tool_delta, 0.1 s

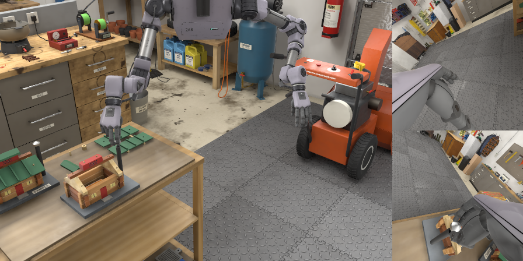R -320 805 1351, 0 100 -1, -5 -1 -100, 20, tips 15 30 124, 22 66 125, 5 65 125, -12 42 56, -28 39 52. L 486 906 1715, 0 100 0, -7 0 100, 96, tips 15 12 123, 26 -105 124, 5 -106 125, -16 -106 122, -40 -102 103. Base. Camera 1755, 0 49 87, 100 1 0

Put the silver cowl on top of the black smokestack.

R500498502497501501485t502519494i499490497m500491496r500499500l500499501 L500500500 B500500500
